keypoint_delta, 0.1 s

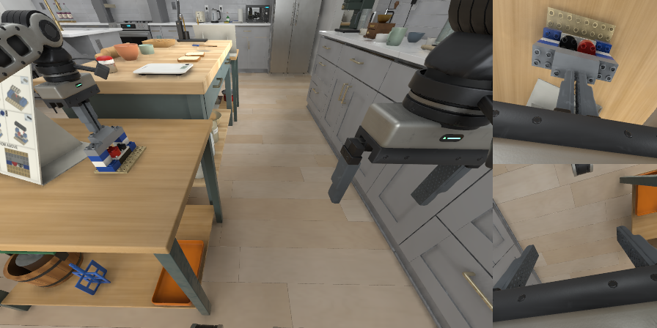R 186 193 161, 0 100 0, -100 0 3, 110. L -416 235 434, 0 100 0, 0 0 -100, 4. Base. Camera 354, 0 65 76, 100 0 0

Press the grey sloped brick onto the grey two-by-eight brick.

R500500500 L501477498500500488500500512 B500500500
